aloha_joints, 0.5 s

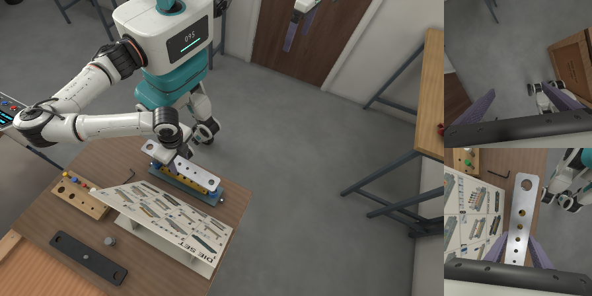R joints 118 70 -111 119 -79 90 -143, 380 -319 186, 0 0 -100, -18 98 0, 54. L joints -21 131 37 99 -51 92 -149, 407 330 346, 0 0 -100, 0 -100 0, 128. Torso joints 332. Base. Camera 686 -488 910, -28 38 -88, 76 64 4
[-0.369, 2.281, 0.646, 1.729, -0.899, 1.611, -2.609, 1.00, 2.064, 1.221, -1.946, 2.080, -1.384, 1.575, -2.490, 0.42, 0.332, 0.000, 0.000, 0.000]

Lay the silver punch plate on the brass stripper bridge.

[-0.368, 2.279, 0.645, 1.731, -0.900, 1.610, -2.609, 1.00, 2.009, 1.220, -1.999, 2.092, -1.450, 1.482, -2.533, 0.34, 0.333, 0.000, 0.000, 0.000]
